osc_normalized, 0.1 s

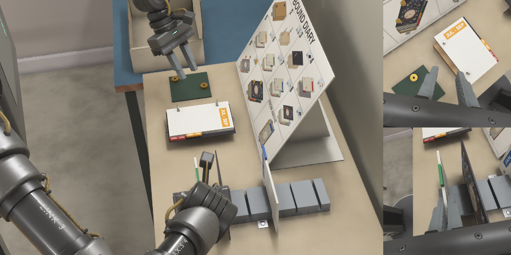R 437 -195 94, 11 70 -70, 99 -16 0, 4. L 517 193 127, 24 -40 -88, -86 -51 0, 32. Base. Camera 279 -1019 1100, 14 71 -69, 96 -27 -9

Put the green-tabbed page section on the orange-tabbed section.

[0.000, 0.000, 0.050, 0.000, 0.000, 0.000, 1.00, 0.000, 0.000, 0.000, 0.000, 0.000, 0.000, 0.42, 0.000, 0.000, 0.000]
